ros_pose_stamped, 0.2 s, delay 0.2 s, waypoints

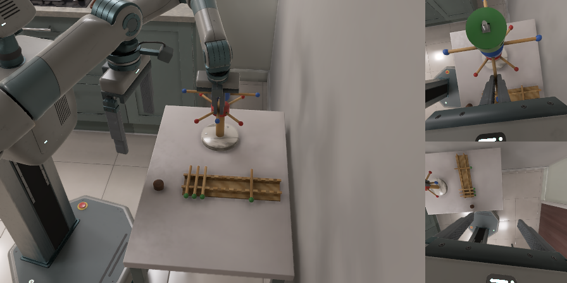R 498 -156 482, 0 0 -100, 0 -100 0, 128. L 566 263 220, -5 24 -97, 98 21 0, 8. Base. Camera 861 -749 1082, -22 69 -69, 95 30 0
right_pose: {position: {x: 0.4984, y: -0.1561, z: 0.4824}, orientation: {x: 1.000, y: 0.000, z: -0.001, w: 0.000}}
right_gripper: {position: 0.1280}
left_pose: {position: {x: 0.5661, y: 0.2632, z: 0.2203}, orientation: {x: -0.622, y: -0.774, z: -0.078, w: 0.094}}
left_gripper: {position: 0.0082}
base: {forward: 0.0000, left: 0.0000, turn_left: 0.000}

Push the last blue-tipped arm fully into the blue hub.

right_pose: {position: {x: 0.4985, y: -0.1560, z: 0.4824}, orientation: {x: 1.000, y: 0.000, z: 0.000, w: 0.000}}
left_pose: {position: {x: 0.5632, y: 0.2760, z: 0.2194}, orientation: {x: -0.622, y: -0.774, z: -0.078, w: 0.094}}
left_gripper: {position: 0.0002}
